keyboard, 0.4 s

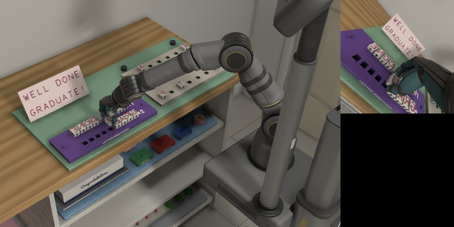R -161 1075 1191, 0 100 0, -68 0 73, 24, tips 12 20 105, 17 56 105, 3 57 105. Base. Camera 1146, 2 66 75, 100 -3 0

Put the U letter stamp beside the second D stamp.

> f7 s1 x15
